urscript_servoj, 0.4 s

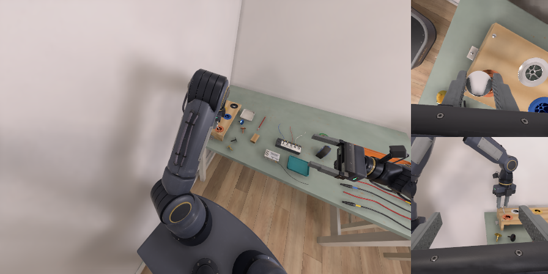R joints 15 33 7 91 57 89 52, 463 -91 327, -15 99 -7, 99 15 8, 110. L joints -13 43 -42 81 4 58 101, 521 357 122, -4 7 -100, 85 52 0, 36. Torso joints 513. Camera 33 47 721, 49 38 -78, 61 -79 0
servoj([0.2628, 0.5676, 0.1272, 1.5944, 0.9968, 1.5524, 0.9092]) # right
rq_move(0) # right
servoj([-0.2293, 0.7571, -0.7338, 1.4120, 0.0769, 1.0141, 1.7672]) # left
rq_move(171) # left
set_torso([0.513])

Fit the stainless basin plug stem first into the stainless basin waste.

servoj([-0.2448, 0.9013, -0.7715, 1.1968, -0.0703, 1.1231, 1.6933]) # left
rq_move(255) # left
